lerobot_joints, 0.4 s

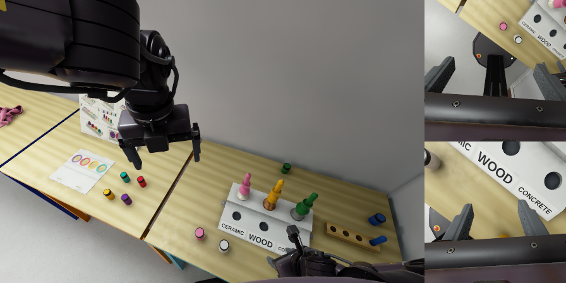R joints 11 84 -92 134 17 -45 67, 214 -249 958, 35 7 -93, 19 -98 0, 61. L joints 161 12 -131 119 -36 51 -164, 374 39 1337, 0 0 -100, 0 -100 0, 110. Torso joints 943. Base. Camera 131 -15 1652, 65 -11 -75, -16 -99 0
{"right_j1.pos": 11.0, "right_j2.pos": 84.0, "right_j3.pos": -92.1, "right_j4.pos": 133.8, "right_j5.pos": 16.8, "right_j6.pos": -44.8, "right_j7.pos": 66.9, "right_grip.pos": 56, "left_j1.pos": 161.5, "left_j2.pos": 12.0, "left_j3.pos": -131.3, "left_j4.pos": 118.9, "left_j5.pos": -36.3, "left_j6.pos": 51.5, "left_j7.pos": -163.9, "left_grip.pos": 100, "t1.pos": 942.6, "forward.pos": 0.0, "left.pos": 0.0, "turn_left.pos": 0.0}

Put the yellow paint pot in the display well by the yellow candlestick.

{"right_j1.pos": 1.7, "right_j2.pos": 79.7, "right_j3.pos": -102.3, "right_j4.pos": 127.2, "right_j5.pos": 40.0, "right_j6.pos": -39.0, "right_j7.pos": 58.5, "right_grip.pos": 56, "left_j1.pos": 161.5, "left_j2.pos": 12.0, "left_j3.pos": -131.4, "left_j4.pos": 118.8, "left_j5.pos": -36.3, "left_j6.pos": 51.5, "left_j7.pos": -164.0, "left_grip.pos": 100, "t1.pos": 942.4, "forward.pos": 0.1, "left.pos": 0.0, "turn_left.pos": 0.0}
